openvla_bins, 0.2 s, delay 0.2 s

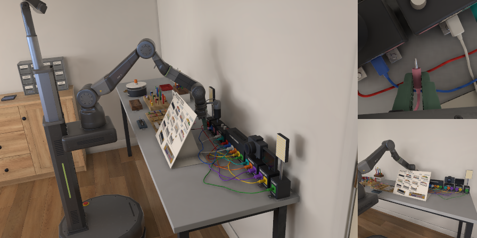R 156 47 1885, 21 91 35, -12 38 -92, 11. Base. Camera 1619, -7 -93 -37

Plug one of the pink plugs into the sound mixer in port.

134 138 123 127 106 120 0 128 128 128
